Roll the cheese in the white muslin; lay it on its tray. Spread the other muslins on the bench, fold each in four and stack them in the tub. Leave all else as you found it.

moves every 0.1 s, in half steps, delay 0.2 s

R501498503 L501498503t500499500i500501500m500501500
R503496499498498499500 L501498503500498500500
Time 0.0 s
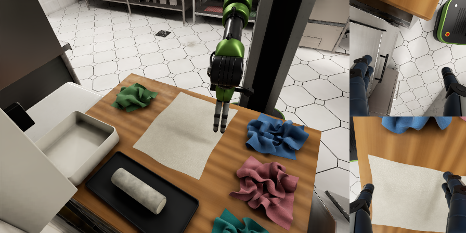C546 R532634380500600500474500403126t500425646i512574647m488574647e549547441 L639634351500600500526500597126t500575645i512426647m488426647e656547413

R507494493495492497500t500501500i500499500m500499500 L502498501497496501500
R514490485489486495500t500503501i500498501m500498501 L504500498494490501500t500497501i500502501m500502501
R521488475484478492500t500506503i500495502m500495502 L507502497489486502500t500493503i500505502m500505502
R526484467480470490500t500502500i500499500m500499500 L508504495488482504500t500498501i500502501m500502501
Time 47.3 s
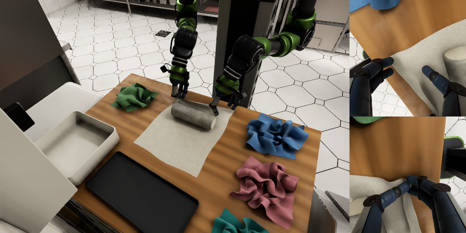C546 R495646420501600501550499587000t500496641i512506644m488506644e508605519 L538644395502600501412502452053t500536645i512466646m488466646e617605457

L503512507
L502508504
L501506503
Lt500496500i500503500m500503500
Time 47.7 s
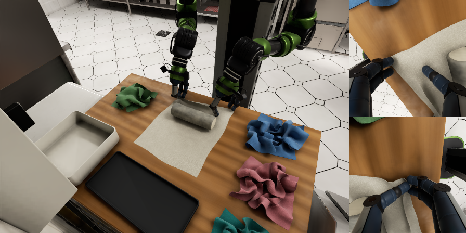C546 R495646420501600501550499587000t500496641i512506644m488506644e508605519 L538645395502600501412502452053t500536645i512466646m488466646e618605458

L498504499t500497500
L498504499t500495500i500504500m500504500
L498504496t500486497i500511498m500510498
Lt500477494i500518496m500517496
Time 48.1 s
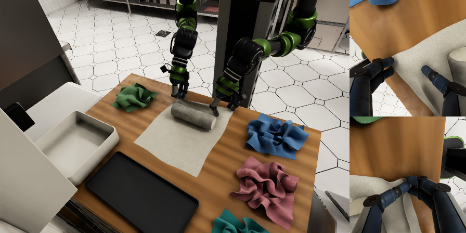C546 R495646420501600501550499587000t500495641i512506644m488506644e508605519 L538646395501600500412501452050t500534645i512467646m488467646e618605458

L498504496t500477492i500519495m500518495
Lt500486496i500513498m500513498
L497500498t500495500i500506500m500506500
L497498498t500503503i500499502m500499502
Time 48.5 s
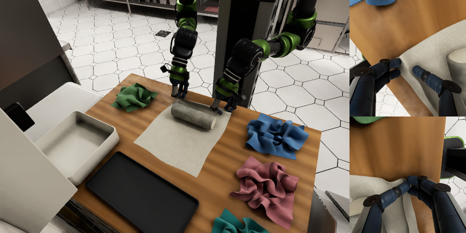C546 R495646420501600501550499587000t500496641i512506644m488506644e508605519 L538646395502600501412502452014t500514640i512483643m488483643e617605458

Lt500510505i500492503m500493503
L497500498t500514505i500489503m500489503
Lt500510504i500492503m500492503
L499502497i500494502m500493502
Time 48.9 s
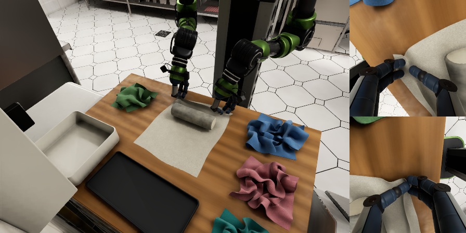C546 R495646420501600501550499587000t500496641i512506644m488506644e508605519 L537646394502600501412502452010t500513642i512486644m488486644e617605457

Lt500504502m500497501
L499504497t500498500i500503500m500502500
L499506497500502500500t500492497i500508498m500508498
Lt500484494i500514496m500514496
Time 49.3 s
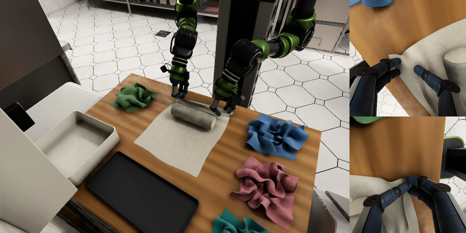C546 R495646420501600501550499587000t500495641i512506644m488506644e508605519 L537646394502600500412502452024t500520644i512479646m488479646e616605457

L499504497t500480491i500517494m500517494
L498502499t500485493i500514495m500514495
L498500499t500492497i500509497m500509497
L498500499t500497501i500504500m500504500
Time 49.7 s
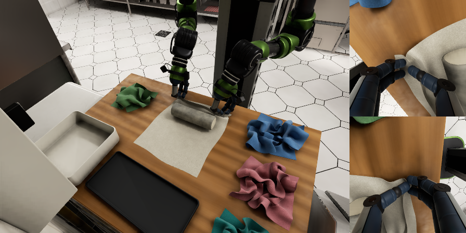C546 R495646420501600501550499587000t500496641i512506644m488506644e508605519 L537647393502600501412502453000t500505639i512491643m488492643e616606457

L498500499t500512508i500493505m500493505
L498500499t500510506i500494504m500494504
L498500499t500503502i500500501m500500501
L498504499t500503502i500498502m500497502
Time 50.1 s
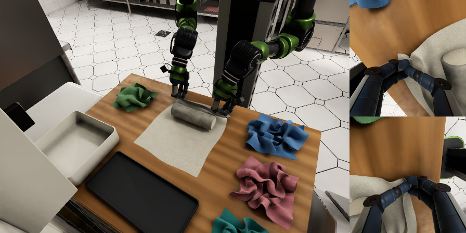C546 R495646420501600501550499587000t500496641i512506644m488506644e508605519 L536647393502600500412502453000t500504640i512494643m488494643e615606456

Lt500497499i500502499m500502499
L499504497500502500500t500488494i500509496m500509496
L499504497t500480488i500516492m500516492
Lt500483490
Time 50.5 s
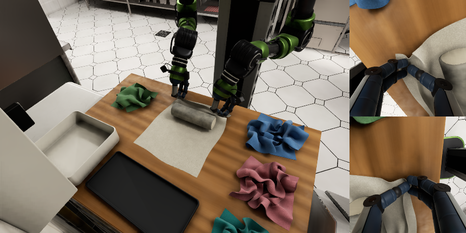C546 R495646420501600501550499587000t500496641i512506644m488506644e508605519 L536646393502600500412502453000t500508643i512492645m488493645e615606456

L498500499i500513494m500513494
hold
Lt500506506i500497504m500497504
Li500498504m500498504
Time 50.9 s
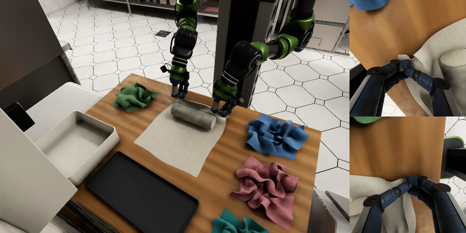C546 R495646420501600501550499587000t500496641i512506644m488506644e508605519 L536647392502600500411502454000t500501640i512497643m488497643e615606456

Lt500503504i500499503m500499503
Lt500499502i500502501m500502501
Lt500498501i500503501m500503501
Lt500507501i500494501m500493501
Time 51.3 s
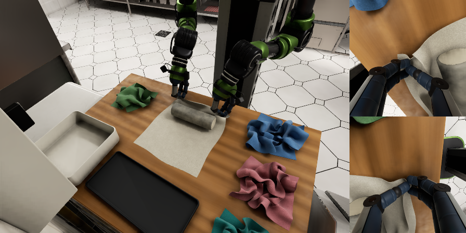C546 R495646420501600501550499587000t500496641i512506644m488506644e508605519 L535646392501600500411501454000t500504644i512497646m488497646e614606456

L502508504t500510500i500490500m500490500
L504508505t500507501i500493500m500493500
L506506506t500513502i500487501m500487501
Lt500513502i500488501m500488501
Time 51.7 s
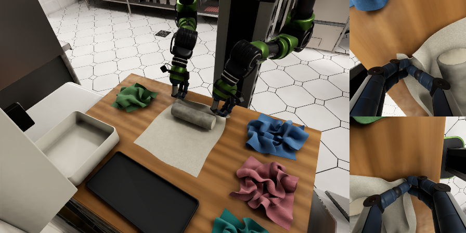C546 R495646420501600501550499587000t500496641i512506644m488506644e508605519 L536646392501600500411501454000t500507644i512494645m488493645e614606456

L506506506t500516502i500485501m500486501
Lt500516502i500487501m500488501
L504506505t500516502i500488501m500495501
L504506505t500516501i500489500m500495500
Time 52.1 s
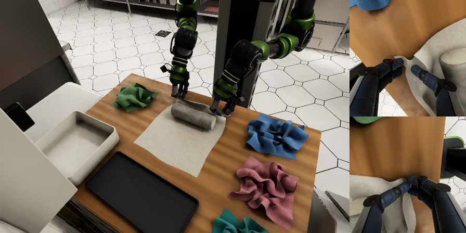C546 R495646420501600501550499587000t500496641i512506644m488506644e508605519 L536646393501600500411501454018t500516644i512482646m488481646e615606456

L504506505t500514501
L506506506t500509501i500494500
Lt500502501i500500501m500499500
L506506506t500498501i500503500m500498500
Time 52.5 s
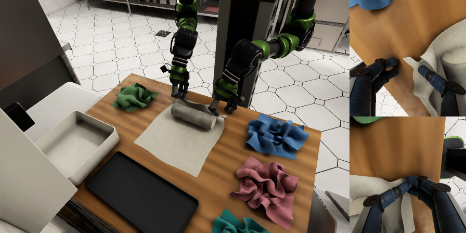C546 R495646420501600501550499587000t500496641i512506644m488506644e508605519 L537646393501600500411501454039t500529645i512470646m488475646e616605457

Lt500497500i500502500m500502500
L505506508t500495499i500504499m500505499
L507506507t500497500i500502500m500503500
Lt500502500i500498500m500495500
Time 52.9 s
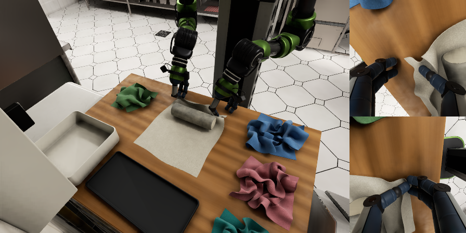C546 R495646420501600501550499587000t500496641i512506644m488506644e508605519 L537646393501600500411500454039t500529645i512471646m488475646e616605457

L507504507t500506501i500495500m500490500
Lt500505501i500496500m500492500
L506504506t500509501i500494500m500492500
Lt500509501
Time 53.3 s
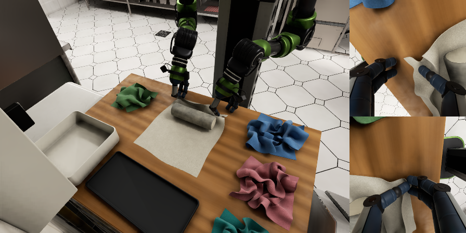C546 R495646420501600501550499587000t500496641i512506644m488506644e508605519 L538646394501600500411501454042t500530644i512470646m488471646e617605458

L504506505502500497500t500509501
L502506504504500493500t500507501
Lt500506501
L501506503504500493500
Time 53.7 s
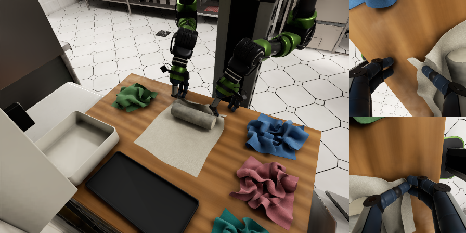C546 R495646420501600501550499587000t500496641i512506644m488506644e508605519 L538646395501600500411501454053t500536645i512465646m488466646e617605458

hold
Lt500504501
hold
hold
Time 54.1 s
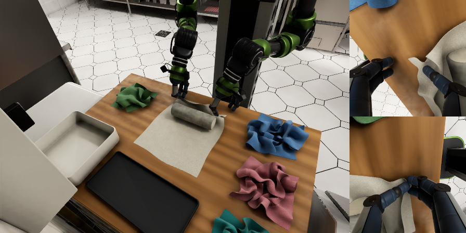C546 R495646420501600501550499587000t500496641i512506644m488506644e508605519 L538646395503600501411503454055t500537645i512465646m488465646e617605457

L503508502t500499500i500501500m500501500
L506508506t500494500i500504500m500504500
L509508508t500498500i500501500m500501500
L516508512503502495500t500491499i500506500m500506500
L519508515t500497500i500503500m500503500
L522508517t500495500i500503500m500503500
L522508517502502494500t500488498i500510498m500510498
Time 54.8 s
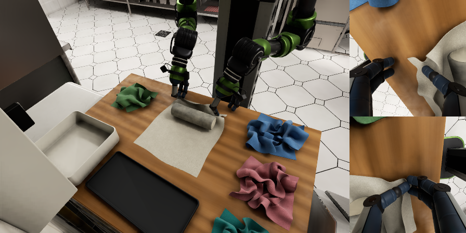C546 R495646420501600501550499587000t500496641i512506644m488506644e508605519 L539646396503600502411503454050t500535645i512468646m488468646e617605458

L525508516t500496501i500504500m500504500
L524506515503502492500t500498502m500502501
L522506514t500500501i500501501m500500501
L519508515t500499501i500500501m500500501
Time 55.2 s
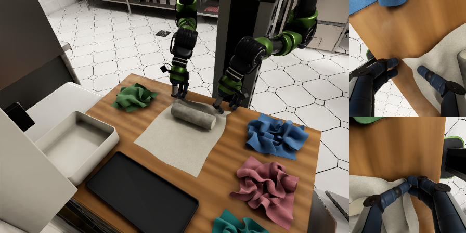C546 R495646420501600501550499587000t500496641i512506644m488506644e508605519 L542646398505600502411505455033t500526643i512475645m488476645e619604460

L516508512t500497500i500502500m500502500
L512504508t500500501i500499500m500499500
L507500504503500499500t500503501i500497500m500497500
L503494502501500503500
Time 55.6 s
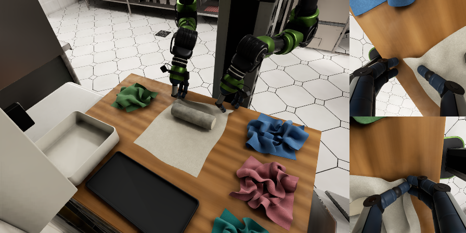C546 R495646420501600501550499587000t500496641i512506644m488506644e508605519 L544645399506600502411506455034t500527645i512475647m488475647e621604461

L500488500500500504500t500506501i500495500m500495500
L495488497498500506500t500506501
L493490496t500504500i500496500m500496500
L489494495498500503500t500502500i500496500m500497500
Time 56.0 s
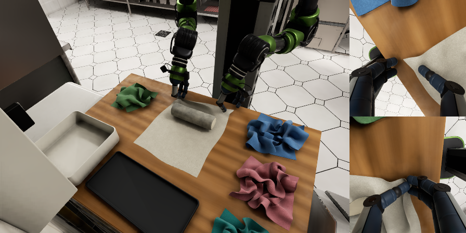C546 R495646420501600501550499587000t500496641i512506644m488506644e508605519 L545645400505600503411506455041t500530646i512472647m488472647e622604462

L487496494498498503500t500503499i500496500m500496500
L485498493i500496500m500496500
L485500493t500503500i500496500m500496500
L484500492499498502500t500504500i500496500m500496500
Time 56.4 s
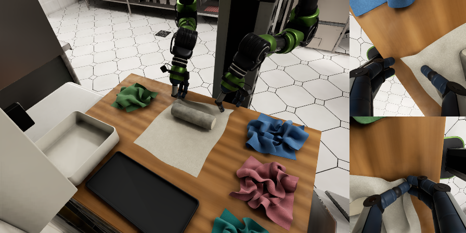C546 R495646420501600501550499587000t500496641i512506644m488506644e508605519 L543644399503600502411503455050t500534646i512467647m488468647e621604462

L484500492499498502500t500504500i500496500m500496500
L484500492499496502500t500504500i500496500m500496500
L484500492t500504500i500496500m500496500
L487498494
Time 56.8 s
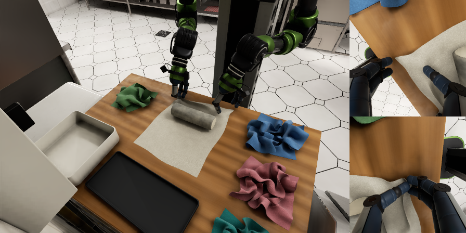C546 R495646420501600501550499587000t500496641i512506644m488506644e508605519 L541644397502600501411502454058t500538645i512463646m488463647e620604460

L489498495
L494500498498498499500
hold
hold
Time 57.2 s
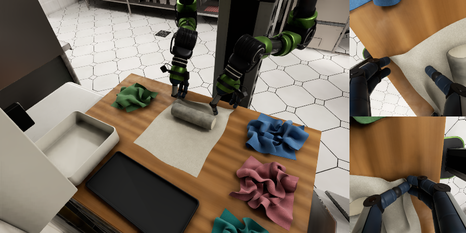C546 R495646420501600501550499587000t500496641i512506644m488506644e508605519 L539643396501600501412501453065t500542645i512459646m488460647e618605458

hold
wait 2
L499502502
L497506501
L497508501
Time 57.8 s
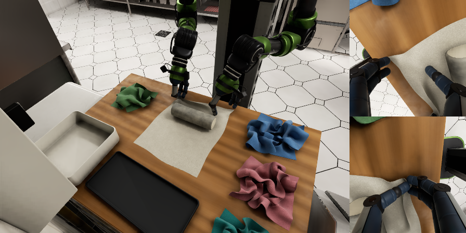C546 R495646420501600501550499587000t500496641i512506644m488506644e508605519 L538644396502600500412502452066t500542645i512459646m488459647e618605458

L496510500
L496510500
L496510500
L496510500
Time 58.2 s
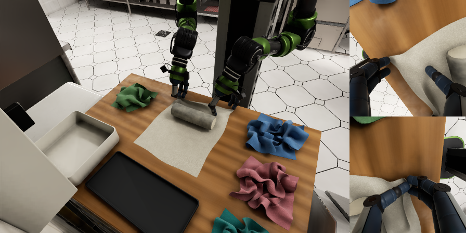C546 R495646420501600501550499587000t500496641i512506644m488506644e508605519 L538645396502600501412502452066t500542645i512459646m488459647e618605458

L497510501
hold
hold
hold
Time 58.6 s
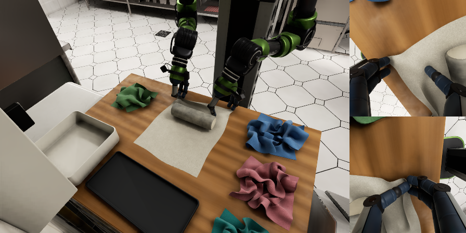C546 R495646420501600501550499587000t500496641i512506644m488506644e508605519 L537646396501600500412501452065t500541645i512459646m488459647e617605457

Lt500502501
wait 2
Lt500498500i500502500m500502500
L500510500t500494500i500504500m500504500
Lt500492499i500507500m500506500
hold
Lt500490499i500509500m500509499
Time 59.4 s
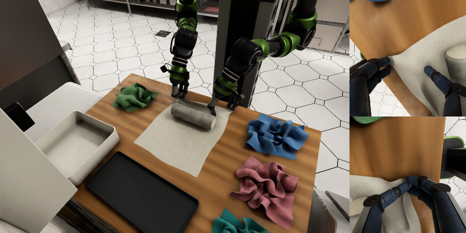C546 R495646420501600501550499587000t500496641i512506644m488506644e508605519 L536646395501600500412500452061t500539645i512460646m488461647e617605458

Lt500493500i500506500
L500508500i500506500
Lm500503500
hold
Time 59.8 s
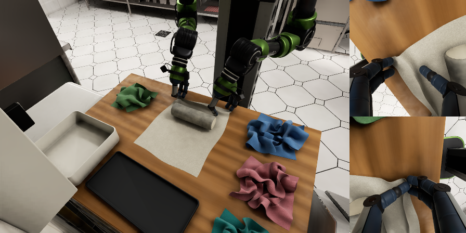C546 R495646420501600501550499587000t500496641i512506644m488506644e508605519 L536646395501600500412501452046t500530644i512466646m488469646e617605457

L502508501t500501501i500501501m500499501
Lt500503501i500501501
L500510500
L500510500t500504501
hold
Lt500504502
Lt500505502i500502501
hold
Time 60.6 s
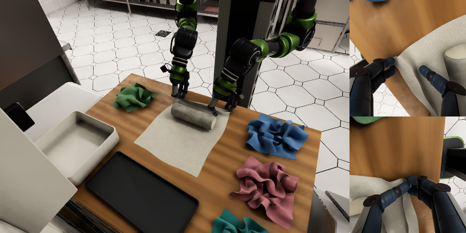C546 R495646420501600501550499587000t500496641i512506644m488506644e508605519 L536646395501600500412501452044t500530645i512468647m488469647e617605457

hold
Lt500502501
Lt500496499i500504499m500503499
Lt500489497i500509498m500508498
Lt500482495i500514497m500514497
L502508501t500476491i500519495m500519495
L502506501t500481493i500516496m500516496
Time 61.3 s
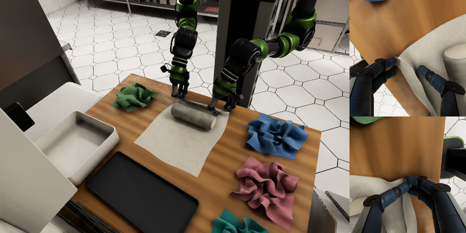C546 R495646420501600501550499587000t500496641i512506644m488506644e508605519 L536646395501600500412501452034t500525644i512473645m488474645e617605457

L500502500501500498500t500490497i500510498m500510498
Lt500499502i500505500m500502501
Lt500503504i500503501m500497502
Lt500504503i500502501m500496502
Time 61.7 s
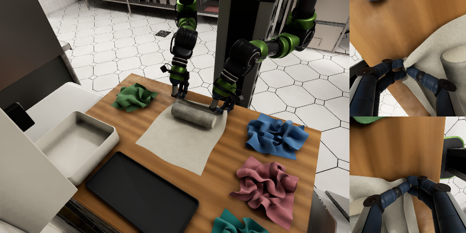C546 R495646420501600501550499587000t500496641i512506644m488506644e508605519 L536647395502600500412502452003t500507638i512484643m488490642e616605457

Lt500503502i500501501m500496502
Lt500502502
Lt500501501
L500504500501500498500t500499501i500502501m500500501
Lt500494498i500506499m500504499
Lt500491497i500509498m500507499
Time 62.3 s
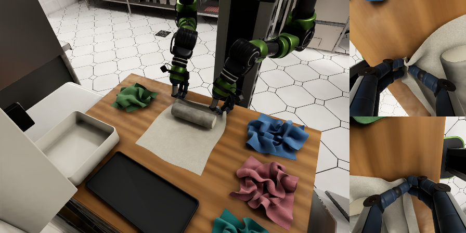C546 R495646420501600501550499587000t500496641i512506644m488506644e508605519 L536646395502600501412502452008t500511643i512485644m488487644e616605456

Lt500488494i500512496m500509497
Lt500486493i500515495m500510496
Lt500486493i500516494m500509496
Lt500488494i500514495m500510496
